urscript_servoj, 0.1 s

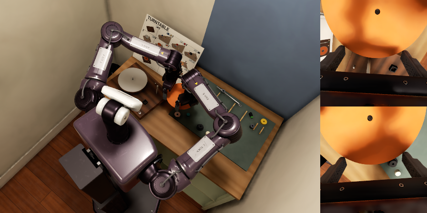R joints 110 7 -110 87 -73 20 99, 487 17 162, 2 0 -100, 94 -34 1, 110. L joints 114 34 -116 102 -74 16 87, 487 153 162, 1 -1 -100, -94 -35 -1, 110. Torso joints 755. Base. Camera -82 -286 1293, 36 31 -88, 73 -68 6
servoj([1.9165, 0.1246, -1.9250, 1.5104, -1.2699, 0.3429, 1.7332]) # right
rq_move(0) # right
servoj([1.9856, 0.5878, -2.0166, 1.7779, -1.2830, 0.2814, 1.5176]) # left
rq_move(0) # left
set_torso([0.755])
set_base([0.000, 0.000, 0.0000])

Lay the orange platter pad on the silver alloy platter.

servoj([1.9130, 0.1321, -1.9173, 1.5151, -1.2536, 0.3396, 1.7355]) # right
servoj([1.9814, 0.5839, -2.0089, 1.7751, -1.2702, 0.2900, 1.5159]) # left
set_base([-0.002, 0.003, 0.0152])
